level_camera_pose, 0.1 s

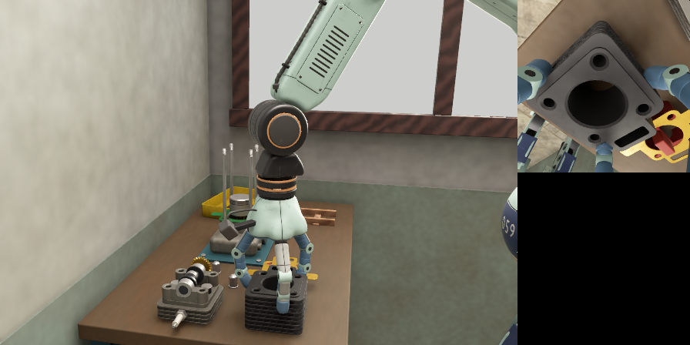R 30 354 674, 1 100 1, -14 0 99, 86, tips 0 -57 146, 40 24 146, -42 25 146. Base. Camera 411, 0 25 97, 100 -1 0
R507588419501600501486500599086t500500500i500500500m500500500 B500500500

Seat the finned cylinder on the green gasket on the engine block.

R507586419501600501486500599071t500538492i458475479m542475482
